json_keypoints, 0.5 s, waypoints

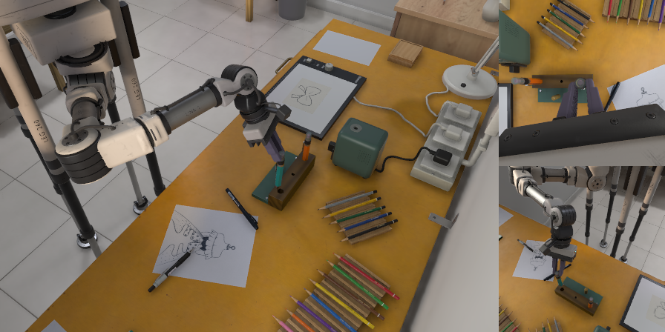R 689 265 1050, 41 23 -88, 49 -87 0, 16. Base. Camera 1197 -262 1825, -50 43 -75, 64 77 1
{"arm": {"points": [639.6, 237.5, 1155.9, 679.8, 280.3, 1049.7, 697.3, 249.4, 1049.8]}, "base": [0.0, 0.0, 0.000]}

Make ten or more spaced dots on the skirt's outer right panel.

{"arm": {"points": [641.9, 245.1, 1139.1, 684.3, 284.8, 1033.3, 697.4, 262.6, 1033.4]}}
